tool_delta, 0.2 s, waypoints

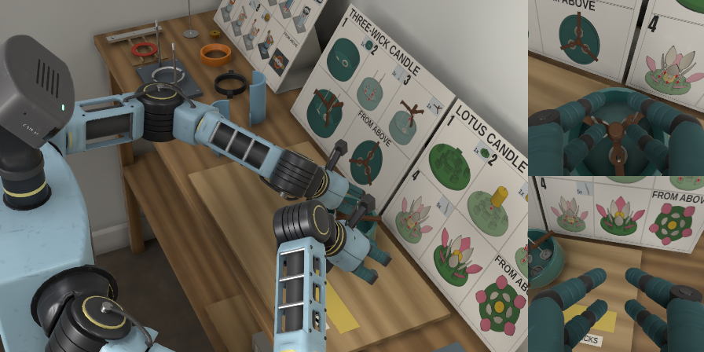R 184 1009 1013, 57 72 40, 58 0 -81, 18, tips 19 -17 131, 19 17 131, -19 17 131, -19 -17 131. L 163 1069 1246, 49 68 54, 73 1 -68, 21, tips 19 19 131, 19 -18 131, -19 -19 131, -19 19 131. Base. Camera 1188, 0 63 77, 100 0 0

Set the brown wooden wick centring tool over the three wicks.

R500500500500500500500t500501500i500500500m500500500r500500500 L521498479500500500501t500500500i500500500r500499500 B500500500
